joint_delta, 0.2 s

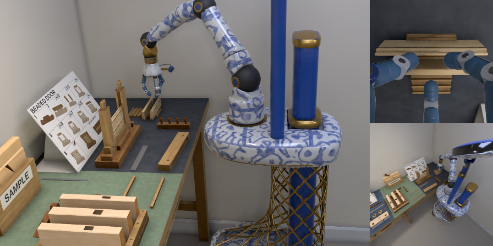R joints 47 37 25 91 -17 56 -76, 499 -247 106, -1 1 -100, 51 86 0, 34, tips 0 -25 147, 22 12 147, -22 12 147. Torso joints 562. Base. Camera -49 1715 908, 19 -88 -43, -98 -17 -8

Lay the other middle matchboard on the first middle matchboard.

R497507497506496487504486t500507498i491495497m509495497 B500500500
